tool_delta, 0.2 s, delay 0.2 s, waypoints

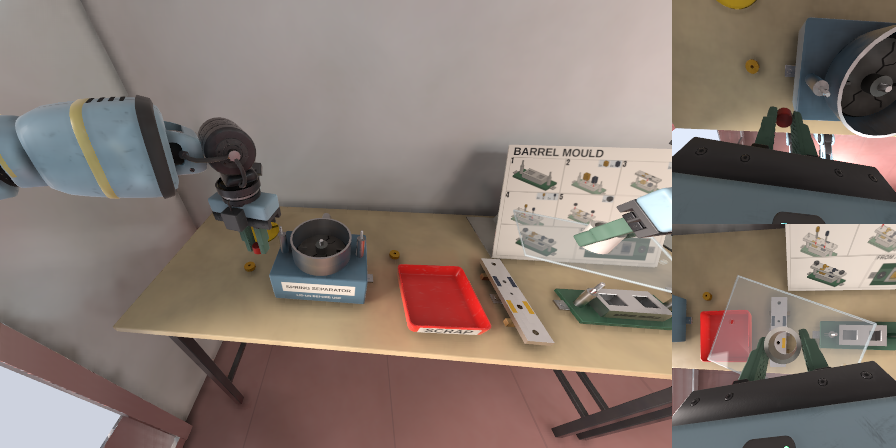R 431 245 272, -5 88 47, 99 -2 14, 41. L -163 327 336, 0 100 0, 97 0 -26, 20. Base. Head 2 39. Camera 466, 0 63 78, 100 0 0

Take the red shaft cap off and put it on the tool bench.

R500499500500500500490 L477460578500500495480 B499500500
